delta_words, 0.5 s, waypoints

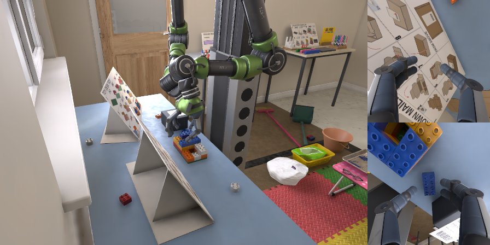R 7 597 1079, 0 100 0, -97 0 24, 46, tips 0 -32 145, 12 31 147, -12 31 146. L -11 452 747, -33 94 -13, 92 29 -25, 46, tips 0 32 145, 12 -31 147, -12 -31 146. Base. Camera 660, 0 47 88, 100 -1 0

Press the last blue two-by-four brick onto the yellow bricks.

R down 37 near 1 close 11t500503500i500497501m500496501 L right 0 close 1t500500500i500500500m500501500
